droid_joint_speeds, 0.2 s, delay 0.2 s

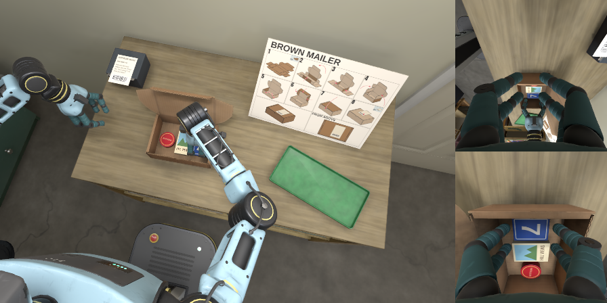R joints 53 18 -66 73 54 -89 -136, 516 -88 877, 0 0 -100, -100 -6 0, 65, tips 19 -40 132, 19 41 131, -19 41 131, -19 -42 132. L joints 55 53 -53 100 85 -88 -138, 488 211 1016, 1 -31 -95, 100 4 0, 25, tips 19 20 131, 19 -21 131, -19 -21 131, -19 21 131. Torso joints 784. Base. Camera 238 -248 1840, 27 6 -96, 22 -97 0

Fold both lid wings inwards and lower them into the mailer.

[0.04, 0.46, 0.54, 0.16, 0.64, -0.12, -0.37, 0.72, 0.000, 0.035, -0.001, 0.000, -0.032, 0.000, 0.000, -0.032, 0.000, 0.000, 0.036, 0.000, 0.01, -0.02, 0.01, -0.03, 0.01, 0.01, 0.01, 0.78, 0.000, 0.000, 0.000, 0.000, 0.000, 0.000, 0.000, 0.000, 0.000, 0.000, 0.000, 0.000, 0.000, 0.000, 0.000, 0.00]
